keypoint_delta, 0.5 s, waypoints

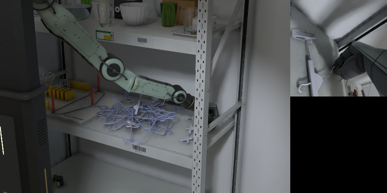R 301 879 1977, 35 94 -5, 77 -25 58, 0, tips 19 49 148, 30 61 150, 8 61 149, -13 48 75. Base. Camera 901, 0 35 94, 100 1 0

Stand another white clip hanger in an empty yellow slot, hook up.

R469467490520494529518488529t501509497i499494498m499496498r500501494 B500500500
